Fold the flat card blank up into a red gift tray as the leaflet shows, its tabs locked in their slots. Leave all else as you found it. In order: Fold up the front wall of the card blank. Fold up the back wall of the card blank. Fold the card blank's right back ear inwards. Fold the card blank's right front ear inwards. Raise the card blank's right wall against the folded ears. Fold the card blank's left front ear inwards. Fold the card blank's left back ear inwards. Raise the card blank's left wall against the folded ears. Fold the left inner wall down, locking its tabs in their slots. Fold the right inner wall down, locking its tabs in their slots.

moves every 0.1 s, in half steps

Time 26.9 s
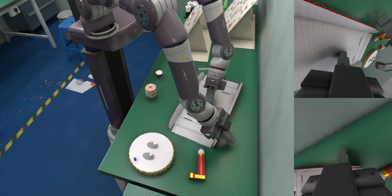C545 R552657352559579487449525417000e495550383 L539661392469578446462438432000e535559456

R423470547
R424484553
R440502558
R462516561
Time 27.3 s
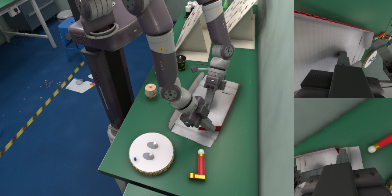C545 R537653362560579487449524417000e489542385 L539661392470578445462438432000e535559456

R494522562505500497500
R522522560509500495500
R545516551
R556510538
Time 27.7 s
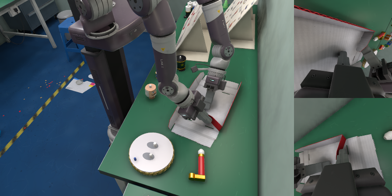C545 R540658374561578490450529418000e494545390 L539661392470578446462438432000e535559456

R551504516
R538502500
R521498493
R504498498
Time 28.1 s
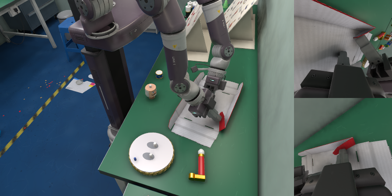C545 R548658376561579490450529418000e498546393 L539661392470578446462438432000e535559456

R473496505
R445496506
R433496492
R435494475498500501500
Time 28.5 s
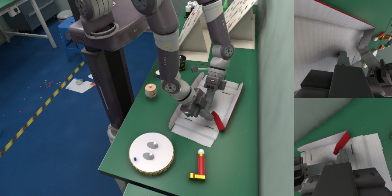C545 R541658376561578490450529418000e494545391 L539661392470578445462438432000e535559456

R438486467497498506500
R435476471497498511500
R425462490499498512500
R412454512502498508500
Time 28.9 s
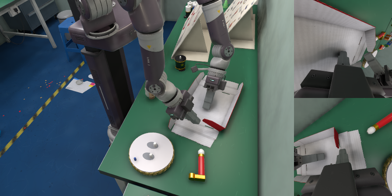C545 R524653371557581489449525417000e484537386 L539661392470578446462438432000e535559456

R407464533504498507500
R411480546504498507500
R419496551
R427508550
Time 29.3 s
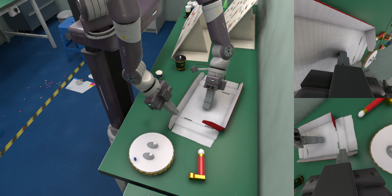C545 R506648379554584491449524417000e474530385 L539661392470578445462438432000e535559456

R450526533
R475542517
R501552502
R519548493
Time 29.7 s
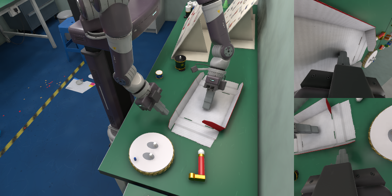C545 R499655383554584492450524417000e471538382 L539661392470578446461438432000e535559456

R545526474
R568504462
R584494467
R588494483
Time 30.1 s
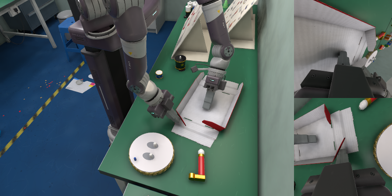C545 R511658377554584492449524417000e479541383 L539661392470578446462438432000e535559456

R575496515
R555496546
R532498565
R514498565
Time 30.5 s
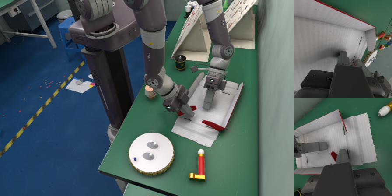C545 R523658382554584492449524417000e490540392 L539661392470578446462438432000e535559456

R496500549
R488500529
R489500513
R496500502
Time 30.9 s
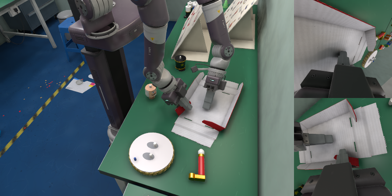C545 R522658391554584491449524417000e492540396 L539661392470578445462438432000e535559456

R512500480
R522498459
R516496444496500497500
R501494436491502496500
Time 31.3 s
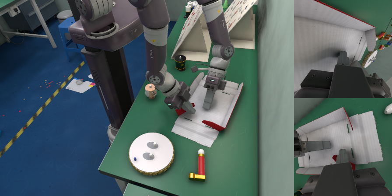C545 R525657384554583491450524417000e490540392 L539661392470578445462438432000e535559456

R486496430479502499500
R477498426469502505500
R482498410464502514500
R491500396469502518500
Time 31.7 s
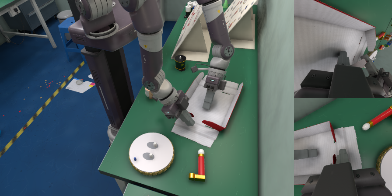C545 R522657368552582475448507415000e486541389 L539661392470578445462438432000e535559456

R485506406481500515500
R475510430
R480512461
R491512487
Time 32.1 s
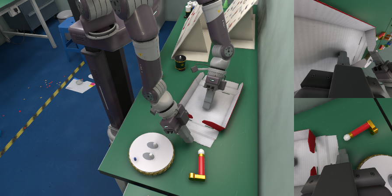C545 R518658354547583469448497414000e482544383 L539661392470578446462438432000e535559456

R500512500
R503510501
hold
hold
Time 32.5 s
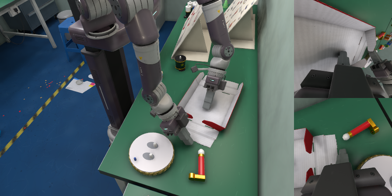C545 R518661353547583468448496414000e482546383 L539661392470578446462438432000e535559456

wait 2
R505502509
R507504514
R511504517
R510504515
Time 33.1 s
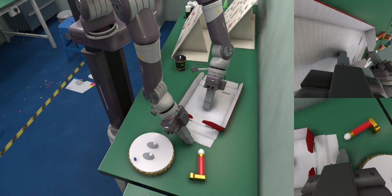C545 R518661354547582468448496415000e483546384 L539661392470578446461438432000e535559456

R509504513503500501500
hold
R506498508
R506492508
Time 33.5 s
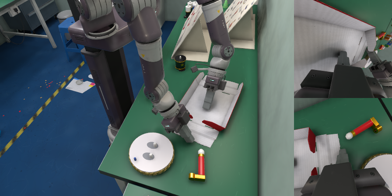C545 R519661355546583468447496415000e484545385 L539661392470578446461438432000e535559456

R507480510
R509472513
R511470517 L496516502
R513474520
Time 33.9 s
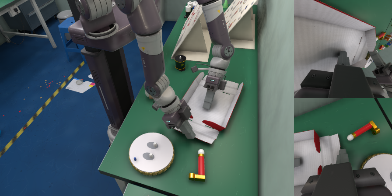C545 R520656357546583468447496415000e484540387 L540661392470578446462438432000e535559456

R514478522
R511482517
R496500493
R482520469
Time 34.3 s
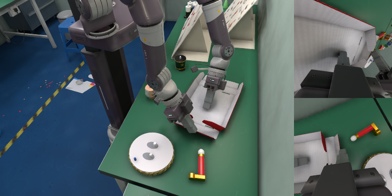C545 R521652359546583468448496415000e485537389 L540661392470578445462438432000e535559456

R481538467
R489544483
R502530504
R509508518
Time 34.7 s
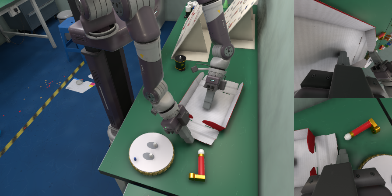C545 R519660355546583469448497415000e483545384 L540661392470578446462438432000e535559456

R513486520
R511474517
R511470521500500500500
R515468524
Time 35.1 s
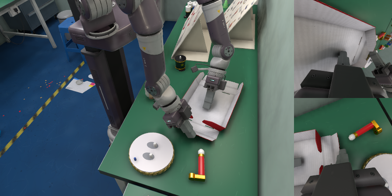C545 R521656358546583468448496415000e485540388 L540661392470578446462438432000e535559456

R517466527
R517464529
R519468533
R522474538
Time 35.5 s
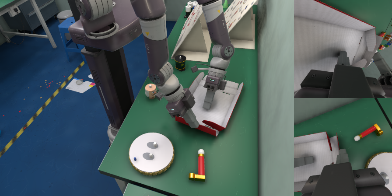C545 R524649364546583468448496415000e487534393 L540661392470578446462438432000e535559456

R527482542
R529490546
R529500548
R528508544
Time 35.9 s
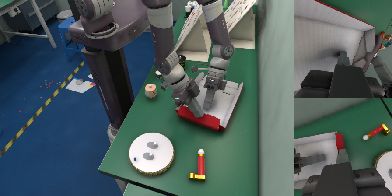C545 R530646373546583468447496415000e491531401 L540661392470578445461438432000e535559456

R517508529
hold
hold
hold
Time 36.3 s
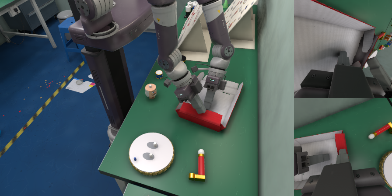C545 R532647377546583468448497415000e494532403 L540661392470578445462438432000e535559456

R504490503
R506478508
R508468511
R508472511
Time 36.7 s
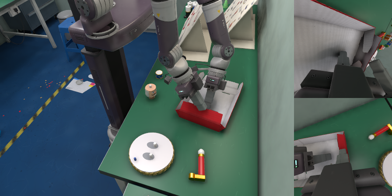C545 R533643378546583468448497415000e493528405 L540661392470578446462438432000e535559456

R510506511504500498500
R512548510505500497500
R508576507505500497500
R503582505
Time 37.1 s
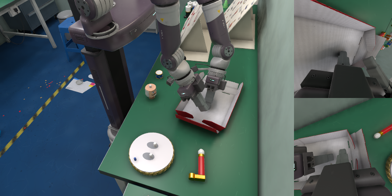C545 R535650380547583471448500415000e496535405 L540661392470578446462438432000e535559456

R499562503
R498536501
R498520501
R498516501
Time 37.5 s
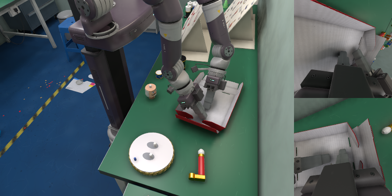C545 R535660380548583471448500415000e499544403 L540661392470578446462438432000e535559456

hold
hold
R500508500 L496500502
R499510503 L498484505501498497500
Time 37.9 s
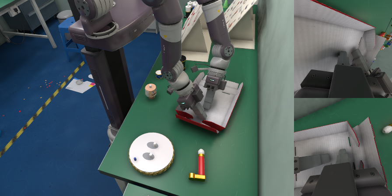C545 R535660380548583471448500415000e499544403 L539661392470578446462438432000e535559456

L501470515496492488500
L506462529492486475500
L507464539492482468500
L509466543492480468500
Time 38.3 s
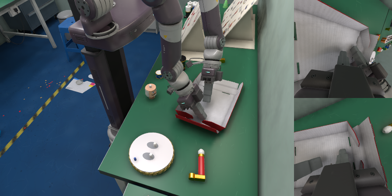C545 R535660380548583470448500415000e499544403 L540654397487579440459440431000e532547457

L509466543492480468500
L509468543492482468500
L504476547499486467500
L501484554507488467500
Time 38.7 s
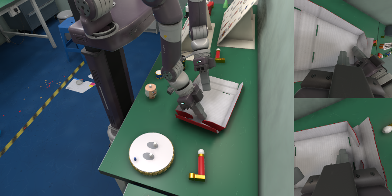C545 R535660380548583470448500415000e499544403 L542648406512576436455447428000e525538460

L497488556511490469500
L496488556511490469500
L497488558512490467500
L496488561514492470500
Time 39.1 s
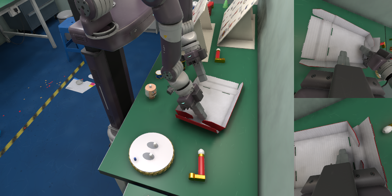C545 R535660380548583470447500415000e499544403 L541645419534576444451464421000e517533461

L488500572524496481500
L478512584534500491500
L472520589538502498500
L472522585537504501500
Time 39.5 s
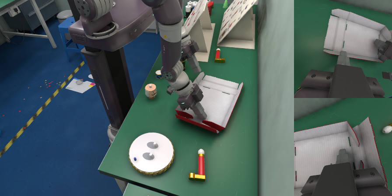C545 R535660380548583470447500415000e499544403 L537647435541583461449486415000e512530460

L478534557525502500500
L488546524
L500552500
L516546487
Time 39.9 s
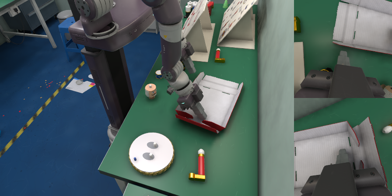C545 R535660380548583470447500415000e499544403 L534656443541586470448495415000e511537458

L543526471
L565504457
L569494442
L554494431
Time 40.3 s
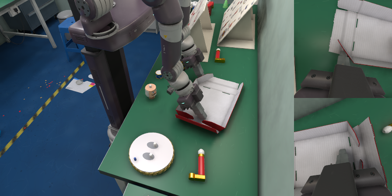C545 R535660380548583470447500415000e499544403 L544659436540587470448495415000e519540458

L520496426
L485496431
L459498443
L447498460
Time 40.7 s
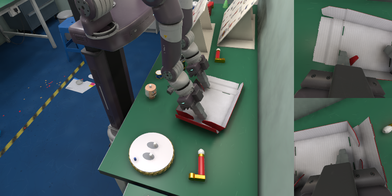C545 R535660380548583470447500415000e499544403 L545658420540587470448495415000e515541453

L454498481
L468500499
L485500506
L499500503
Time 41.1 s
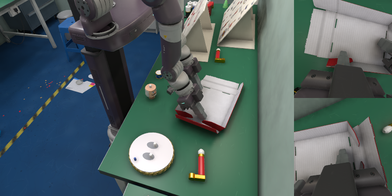C545 R535660380548583471447500415000e499544403 L537658418541586470448495415000e509541451

L524498499
L545498499
L556498516500500496500
L558496533497500490500
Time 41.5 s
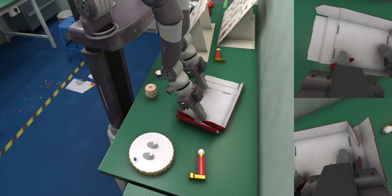C545 R535660380548583471448500415000e499544403 L545658418541586470448495415000e514541453

L557494545
L557490545495500496500
L569476516495500496500
L582462484495500494500
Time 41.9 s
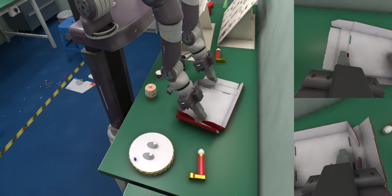C545 R535660380548583470448500415000e499544403 L557655425545583467448495415000e523540459

L591458459
L590464448
L589478445
L585494447
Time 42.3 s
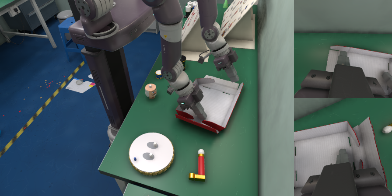C545 R535660380548583471447500415000e499544403 L576648415546582466448495415000e531539461

L573516455
L556534464
L528548481
L504550498
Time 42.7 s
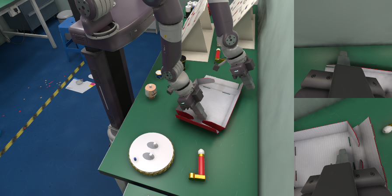C545 R535660380548583471447500415000e499544403 L588654408546582467448495415000e537550459

L468518521
L438482541
L421470548
L416484546
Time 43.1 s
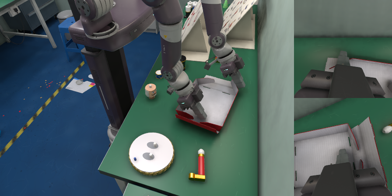C545 R535660380548583470447500415000e499544403 L578654414547582466448495415000e532546460

L421504530
L428518508
L441524481495500503500
L455520458491500505500
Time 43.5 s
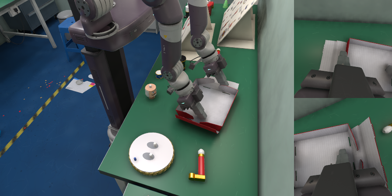C545 R535660380548583470447500415000e499544403 L564656416546581465448493415000e525545457

L476514440494500505500
L493508434
L508504446
L518500466
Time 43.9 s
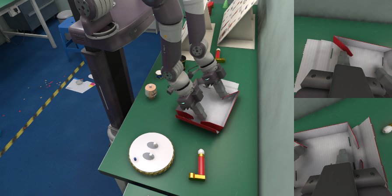C545 R535660380548583471447500415000e499544403 L561659404545582463448490415000e522550453

L515498485
L503496501
L482496525
L469494548
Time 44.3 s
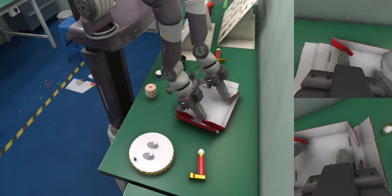C545 R535660380548583471447500415000e499544403 L562658404544582463448490415000e522549453

L477494564501500497500
L494496571504500498500
L515496571509500495500
L528494571514500493500
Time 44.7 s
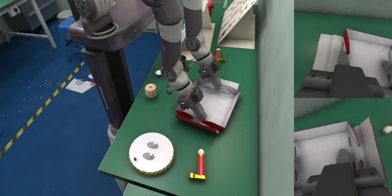C545 R535660380548583470448500415000e499544403 L560657418546582465448493415000e523545457

L531496581516500492500
L532498592515500494500
L535504585510498497500
L535510567
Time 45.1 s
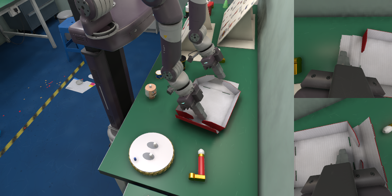C545 R535660380548583470448500415000e499544403 L566657433549583472447502415000e530542463

L522514538
L507514514
L499512503
L498508501
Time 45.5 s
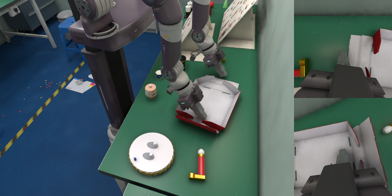C545 R535660380548583470447500415000e499544403 L570660440549583473448503415000e533545465

L500504500
L500504500
hold
hold
L501502488
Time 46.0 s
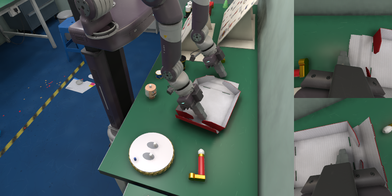C545 R535660380548583470447500415000e499544403 L569660440550583473448503415000e533545465

L502500478
L500500475
L499500485
L496500493
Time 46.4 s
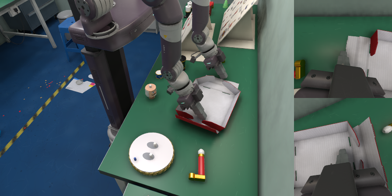C545 R535660380548583470447500415000e499544403 L570660437550583474448504414000e532545464

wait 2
L496502493
hold
L495500491
L495492491
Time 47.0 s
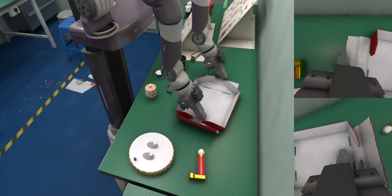C545 R535660380548583470447500415000e499544403 L569660437550583474449504414000e532545463

L494480489
L494470485
L491468482
L489470479
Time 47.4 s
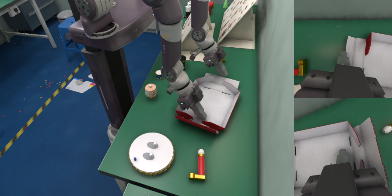C545 R535660380548583470447500415000e499544403 L569656435550583474448504414000e530541463

L488474477
L491480482
L506498508
L521518532
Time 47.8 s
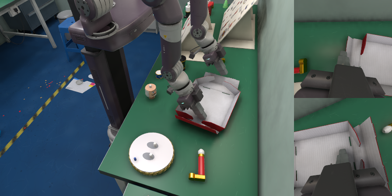C545 R535660380548583470447500415000e499544403 L568653434550583474448504415000e529538463

L521538532
L509544518
L497530499
L488508486
